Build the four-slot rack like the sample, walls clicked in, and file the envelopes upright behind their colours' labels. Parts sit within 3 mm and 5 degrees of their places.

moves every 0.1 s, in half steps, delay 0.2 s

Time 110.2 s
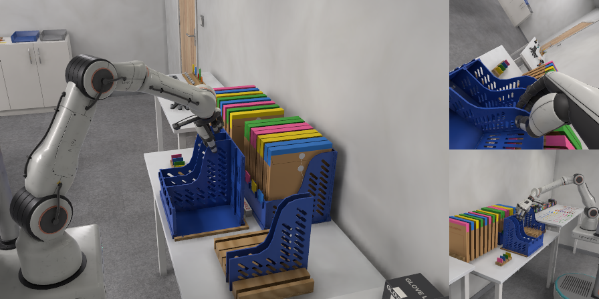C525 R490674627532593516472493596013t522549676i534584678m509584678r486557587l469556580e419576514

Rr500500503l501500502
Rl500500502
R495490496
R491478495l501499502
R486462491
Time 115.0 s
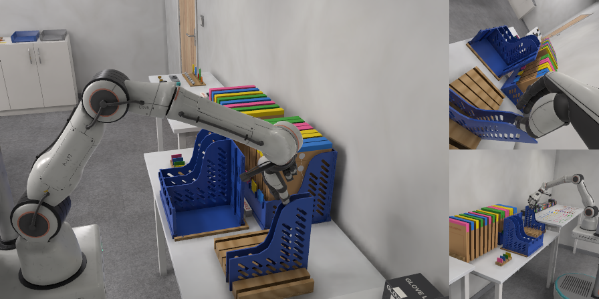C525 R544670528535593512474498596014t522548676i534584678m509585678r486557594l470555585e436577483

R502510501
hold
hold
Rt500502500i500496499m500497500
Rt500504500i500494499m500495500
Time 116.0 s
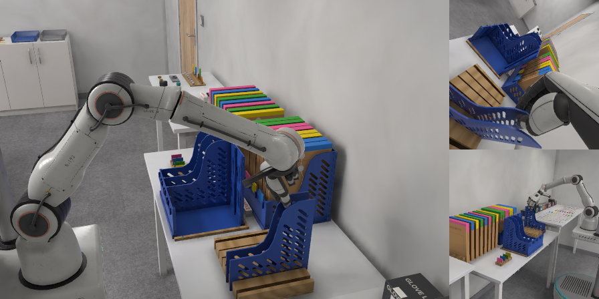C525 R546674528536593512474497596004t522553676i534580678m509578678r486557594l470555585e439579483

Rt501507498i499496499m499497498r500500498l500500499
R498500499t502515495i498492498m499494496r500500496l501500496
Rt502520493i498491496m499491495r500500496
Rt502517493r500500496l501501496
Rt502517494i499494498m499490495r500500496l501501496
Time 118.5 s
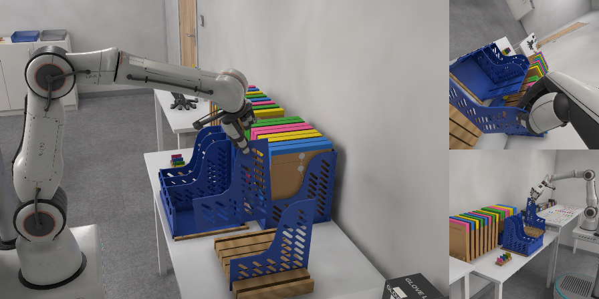C525 R515641556541590514473497596000t522557676i533577677m509576677r485561579l469559572e406565486

R424466559503498499500
R421468562503498497500
R421472568503498497500
R424474572503498497500
R437476576505498498500
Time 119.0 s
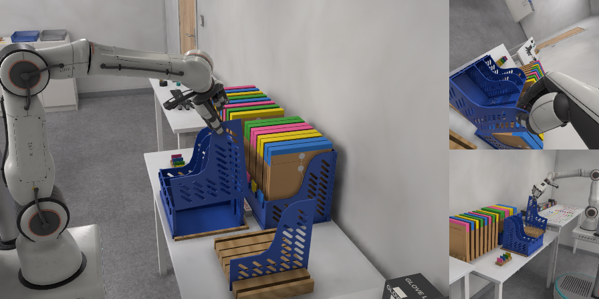C525 R494633574544589516473496596000t522557676i533577677m509576677r485561579l469559572e392563483

R449478579505498498500
R465482575505498498500
R480488565503498497500
R491494552
R500498539503500499500
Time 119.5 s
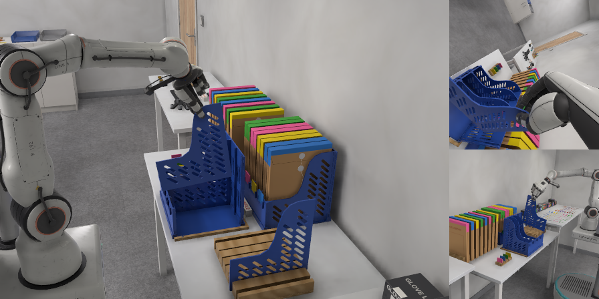C525 R480627596546587518472495596000t522557676i533577677m509576677r485561579l469559572e389563482

R506500524504500500500
R507502511
R504500501
R501498498
R499498497
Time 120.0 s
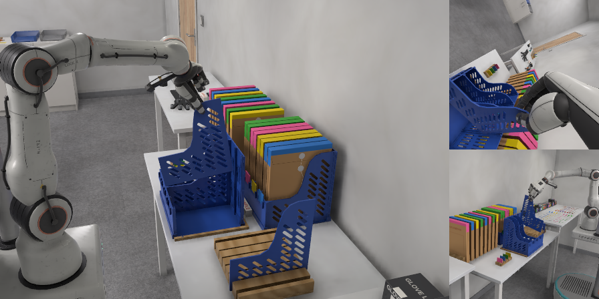C525 R480628604547586519472494596000t522557676i533577677m509576677r485561579l469559572e393563486

hold
hold
hold
R500496494
hold
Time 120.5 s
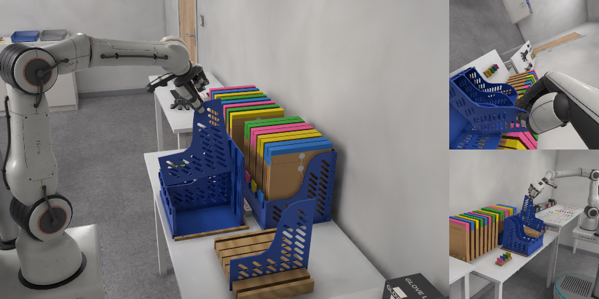C525 R480628605547586520471494596000t522557676i533577677m509576677r485561579l469559572e393563486

hold
R501498496
hold
R499498497
hold
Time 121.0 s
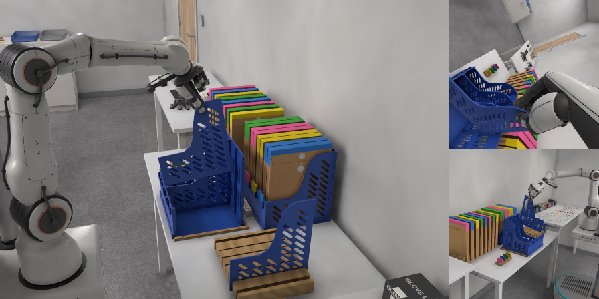C525 R481628604547586520471494596000t522557676i533577677m509576677r485561579l469559572e393563486

R499498497500498500500
R501500496500496500500
R503502497500494500500
R505502498500494500500t500516494i498491496m499492496
R505502498500494500500
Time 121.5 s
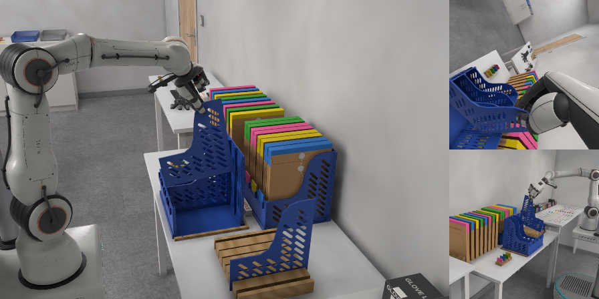C525 R481628604546586520469494595000t522557676i533577677m509576677r485561579l469559572e393563486

R505502498500494500500
R503502497502494501500
R503500497502496501500
R501500496500496500500
R503502497
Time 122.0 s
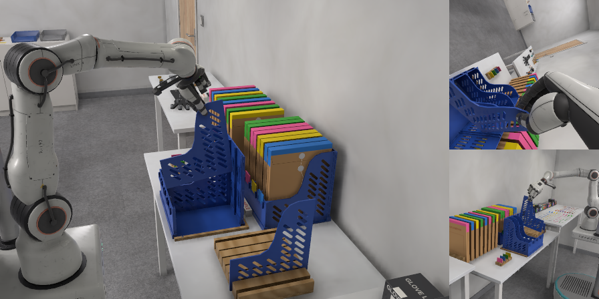C525 R482629604545586523464494593000t522556676i533577677m509576677r485561579l469559572e395563488

R507508498
R506510500
R502512501500498500500
R501514498500500500500
R500516494500504500500
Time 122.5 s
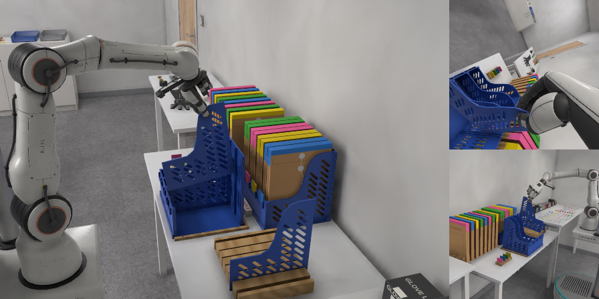C525 R484632605545586524462494592000t522556676i533577677m509576678r485561579l469559572e397564489

R503514493
R505512498501500498500
R504510500501498498500
R500504500
R499498497
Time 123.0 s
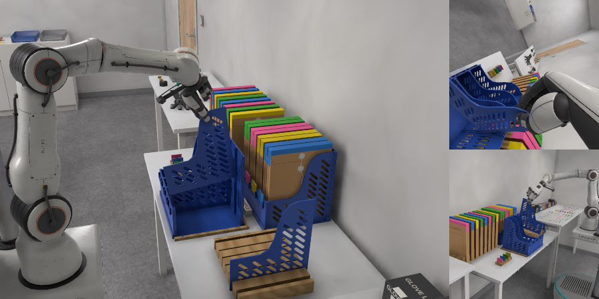C525 R485636605545586523463494593000t522556676i533577677m509576678r485561579l469559572e398564490

hold
hold
R498500499501502498500
R496502500501504498500
R496502499
R497500497
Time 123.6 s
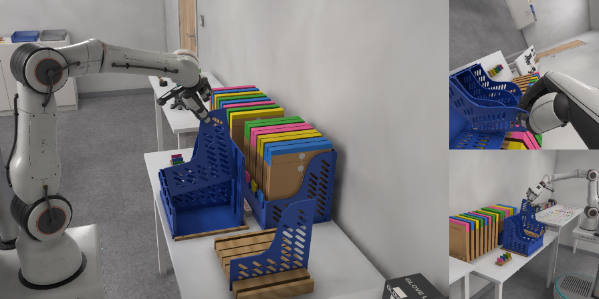C525 R485637605546586523464494593000t522556676i533577677m509576678r485561579l469559572e398564490

R499502497
R499504497
hold
hold
hold
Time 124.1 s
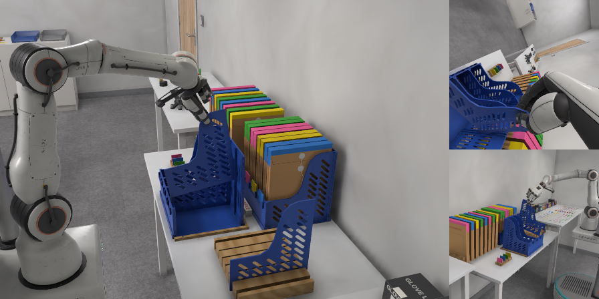C525 R484639606547586523464495593000t522556676i533577677m509576678r485561579l469559572e398564490

R507508498500500504500
R519518501498500510500
R530526505497500514500
R538526508496500516500
R538532508496500516500
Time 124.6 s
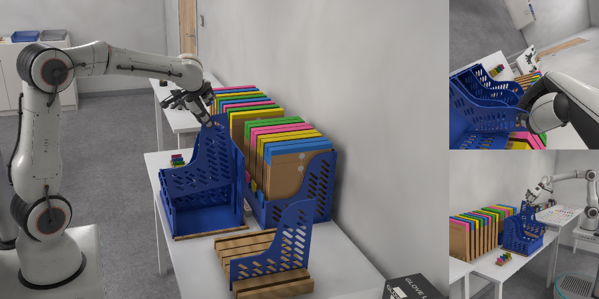C525 R487642606542588522465494593000t522556676i533577677m509576678r485561579l469559572e400564492

R532540506497502514500
R520554503498502510500
R506566500
R501576498500500500500
R500578496
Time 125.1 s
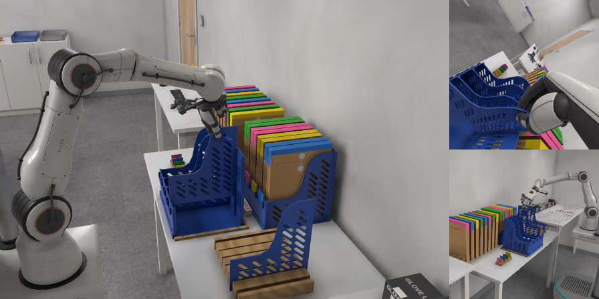C525 R495655608531593518466493594000t522556676i533577677m509576677r485561579l469559572e413569502

R500568496
R500548496
R499528497
R501514498t499515495i498492497
hold
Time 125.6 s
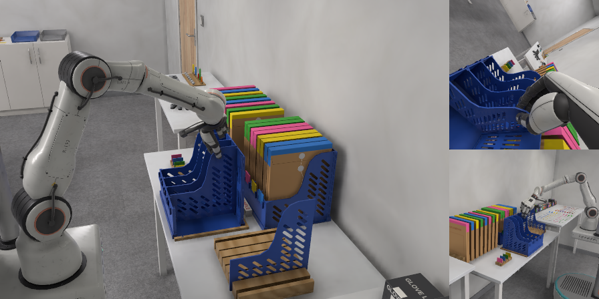C525 R494673608531593518466493594000t522556676i533577677m509576677r485561579l469559572e418572505

hold
hold
R499498497
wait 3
Rt500513496i499493498m499493497
Rt500506498i499497499m500497499
Rt500499500i500501500m500501500
Rt500499500
Rt500498500i500502500m500502500
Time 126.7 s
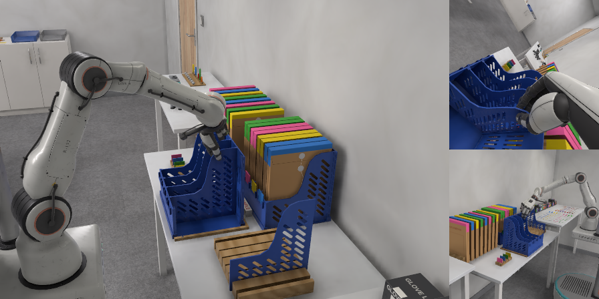C525 R494674608531593518466493594001t522555676i533578677m510577678r485561579l469559572e418572506

Rt500498500i500502500m500502500
Rt500497500i500504500m500504500r501500500l499500500
Rt500497500i500503500m500505500r501499502l500499502
Rt500497500l500499502
Rm500503500r500498508l501498507
Ri501501501r500498506l501499504
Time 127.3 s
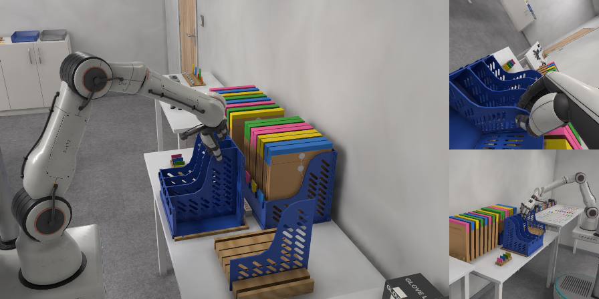C525 R495674608531593518466493594010t522551676i533582677m509582678r486560580l468559573e418572506

Rr499499504l502498507
Rt500499500r499500503l501499505
Ri500501500r500500503l501499505
Rr500500503
Rr500500503l501500502
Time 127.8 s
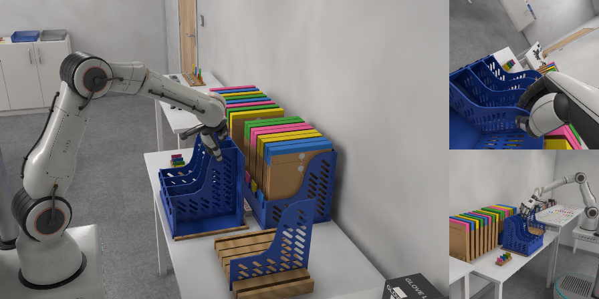C525 R495674608531593518466493594013t522549676i534583678m509584678r486558589l469556582e418572506

R495486496r500500503
R490472492
R486456486r500499502
R486448482
R499454468
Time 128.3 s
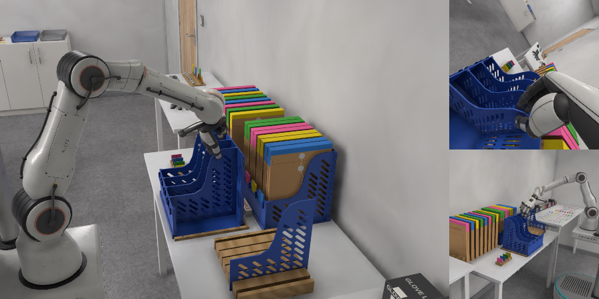C525 R493670607531593519466493594014t522549676i534584678m509584678r486558593l470556585e417571505

R517468449
R536478428
R547482415497502501500
R554488409
R555492405496502499500t500499501
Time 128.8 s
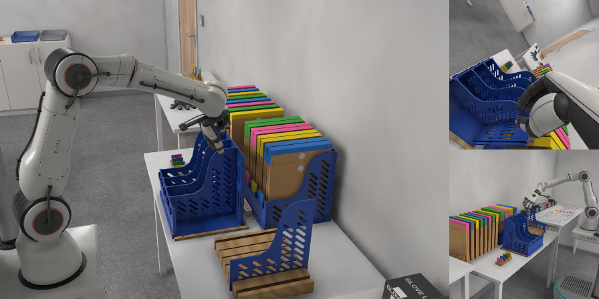C525 R497661594531593519466492594014t522549676i534584678m509584678r486557594l470556585e412568498

R554494407
R555496405496504499500
R557498406
R554498407
R555500405496504499500
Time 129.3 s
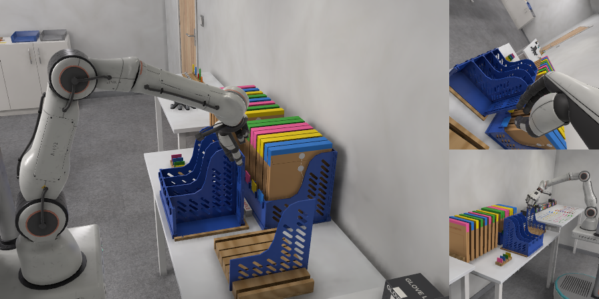C525 R512659569532593517468494595015t521548677i534584678m509584678r486557594l470556585e415568492

R554500407
R554500407496504499500
R555502405
R553502405497502497500
R553506407497504497500
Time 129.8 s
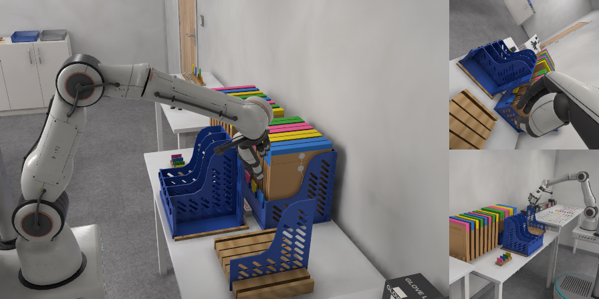C525 R528659544534593515471495595015t521548677i534584678m509584678r486557594l470556585e422570487

R553508411
R550514419499502497500
R538514440499502497500
R525512462
R513506483
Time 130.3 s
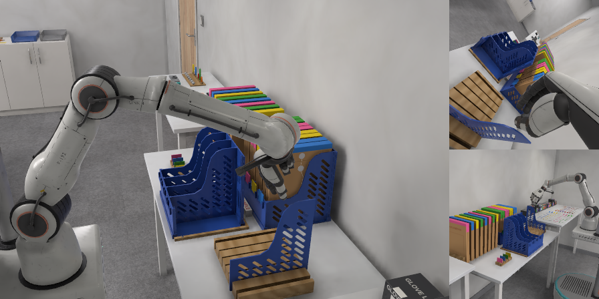C525 R542662520535593514472496596015t522548677i534584678m509584678r486557594l470556585e432575481

hold
R498498499
hold
hold
hold
R497498501
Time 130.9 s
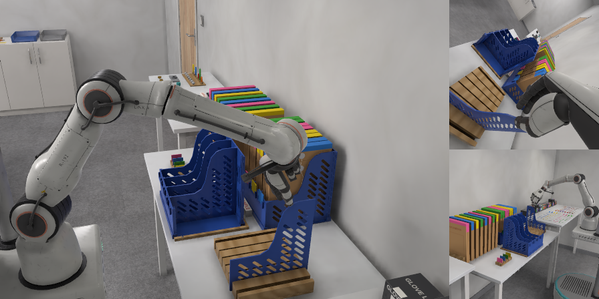C525 R545663517536592513473497596015t522548677i534584678m509584678r486557594l470556585e435577479

R495498502
hold
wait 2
R502504501498502499500
R507512503
R509522504
